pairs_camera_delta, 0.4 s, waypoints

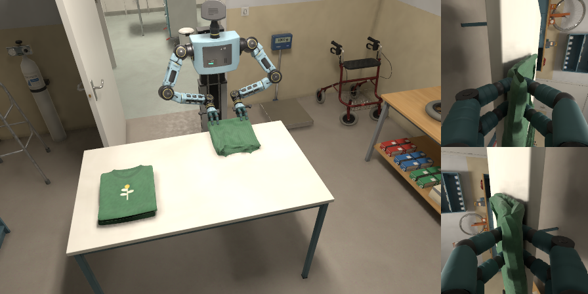R -36 -148 2077, 23 82 -53, -5 55 83, 3, tips 18 -11 128, 19 9 128, -19 9 128, -19 -10 128. L 158 -181 2111, 23 82 -53, 5 -55 -83, 2, tips 19 12 128, 19 -7 127, -19 -10 129, -19 10 128. Base. Camera 1215, -2 -78 -63

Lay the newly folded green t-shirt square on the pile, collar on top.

R: position x=+5 y=-56 z=-84 rotation rx=+26.1 ry=-4.2 rz=+4.4 grip=-3 thumb thumb_x=+0 thumb_y=+18 thumb_z=-9 index index_x=+0 index_y=-28 index_z=-18 middle middle_x=+0 middle_y=-27 middle_z=-17 ring ring_x=+0 ring_y=+29 ring_z=-18 | L: position x=+4 y=-55 z=-84 rotation rx=+25.9 ry=-4.4 rz=+4.4 grip=-2 thumb thumb_x=+0 thumb_y=-19 thumb_z=-10 index index_x=+0 index_y=+26 index_z=-17 middle middle_x=+0 middle_y=+30 middle_z=-19 ring ring_x=+0 ring_y=-30 ring_z=-19 | base forward=+0 left=+0 turn_left=+0.0
